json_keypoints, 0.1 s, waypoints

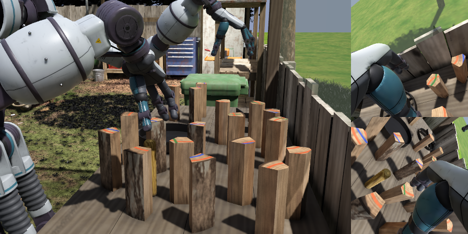R 540 -435 1113, 25 -17 -95, 34 94 -8, 119, tips 21 -14 152, 30 130 154, 6 130 155. L 819 139 1225, 0 -1 -100, -100 0 0, 119, tips 21 14 152, 30 -130 154, 6 -130 154. Base. Camera 563 -1286 1344, 2 97 -26, 100 -2 -1
{"right": {"points": [510.6, -414.6, 1227.6, 516.6, -500.2, 1118.6, 563.8, -370.0, 1107.6], "thumb": [21.4, -13.6, 151.9], "index": [29.9, 129.6, 153.6], "middle": [5.8, 130.3, 154.5]}, "left": {"points": [819.2, 139.5, 1345.3, 750.0, 138.8, 1225.1, 889.0, 138.6, 1225.5], "thumb": [21.4, 13.5, 151.9], "index": [29.9, -129.6, 153.6], "middle": [5.8, -130.1, 154.5]}, "base": [0.0, 0.0, 0.000]}

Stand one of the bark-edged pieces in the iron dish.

{"right": {"points": [503.2, -420.1, 1229.6, 495.8, -496.8, 1114.4, 545.6, -367.2, 1108.7], "thumb": [21.2, -13.5, 151.9], "index": [30.0, 129.5, 153.6], "middle": [5.7, 130.2, 154.5]}, "left": {"points": [819.0, 139.5, 1344.7, 749.7, 138.9, 1224.6, 888.7, 138.6, 1224.9]}, "base": [0.1, -0.1, 0.000]}
